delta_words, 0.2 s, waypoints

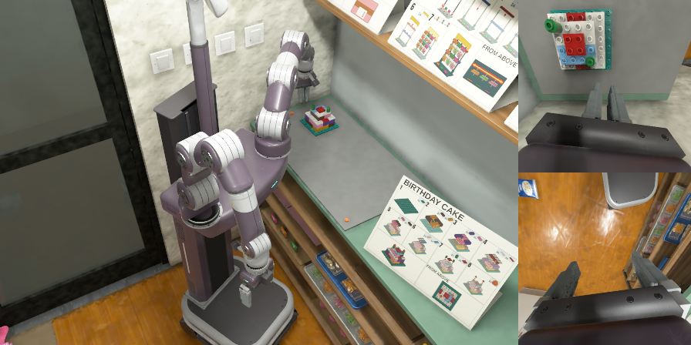R -25 1265 787, 0 100 0, 60 0 80, 94. L 173 1289 1768, 0 100 0, -96 0 -30, 15. Base. Camera 2231, -1 70 71, 100 2 0

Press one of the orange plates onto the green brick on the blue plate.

R right 0 L left 41 down 27 away 27 ccw 8 B501500500
